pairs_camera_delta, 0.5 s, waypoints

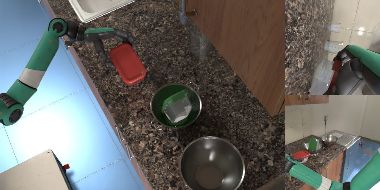R -83 -155 1560, 65 76 1, 73 -62 27, 91, tips 22 3 153, 30 112 155, 6 118 155. Camera 1385, -8 -51 -86

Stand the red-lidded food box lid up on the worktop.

position x=+3 y=+19 z=+33 rotation rx=-2.0 ry=-0.2 rz=+0.1 grip=-15 thumb thumb_x=-1 thumb_y=+18 thumb_z=+0 index index_x=-1 index_y=-7 index_z=+1 middle middle_x=+1 middle_y=-11 middle_z=+0
